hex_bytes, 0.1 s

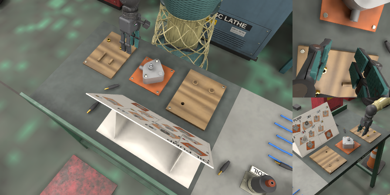R -71 729 628, -5 98 -21, -58 -20 -79, 46. Camera 824, 0 89 45, 100 0 0

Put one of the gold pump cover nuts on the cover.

74B7A28388B480560E97D
